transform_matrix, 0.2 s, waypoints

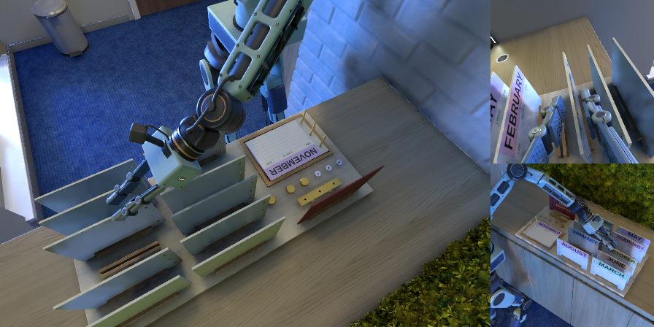R 452 -561 193, -1 -83 -55, -100 1 0, 26. Base. Camera 723 -443 687, -41 26 -87, 49 87 3
matrix: -0.005 -1.000 -0.010 0.452 -0.553 0.011 -0.833 -0.561 0.833 0.001 -0.553 0.193; gripper: 0.026
base: 0.000 0.000 0.000

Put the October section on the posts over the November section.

matrix: -0.004 -1.000 -0.008 0.453 -0.552 0.009 -0.834 -0.561 0.834 0.001 -0.552 0.193
